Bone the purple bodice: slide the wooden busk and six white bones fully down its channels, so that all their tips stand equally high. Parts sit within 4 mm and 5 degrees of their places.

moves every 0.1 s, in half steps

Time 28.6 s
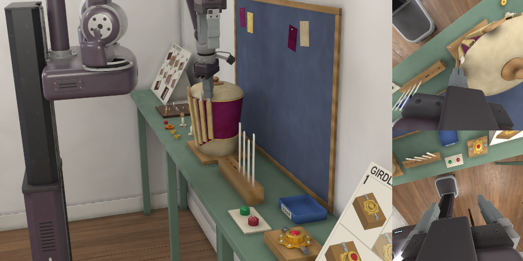C517 R506553604501600500522500402094e447458607 L505618732503599515548486587001e479497717

hold
hold
hold
L500504503500500500511
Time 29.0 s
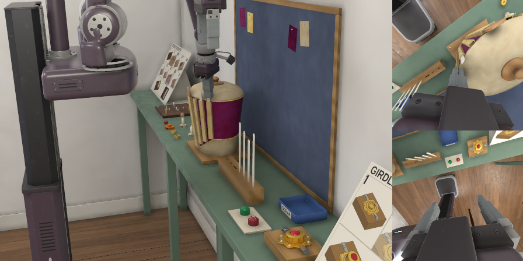C517 R506553604501600500522500402094e447458607 L505618732503599515547486587001e480497717

hold
hold
hold
L496484498
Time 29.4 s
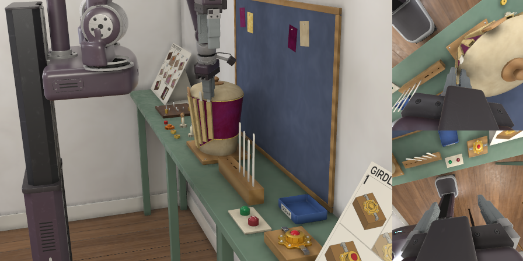C517 R506553604501600500522500403094e447458607 L506619732503599514547486587012e480498717

Re500498500 L495462494e474474488
L502452477500508500512
L512456456498518501500
L522476437495526504500
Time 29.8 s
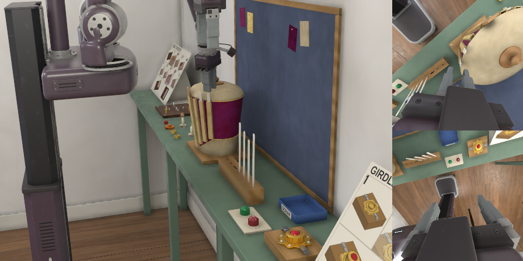C517 R505553604501600500522500402094e447458607 L507610726504599514555486582024e476491713

L530502424493530504500
L535518421493532504500
L535524421493534504500
L532524420493534504500
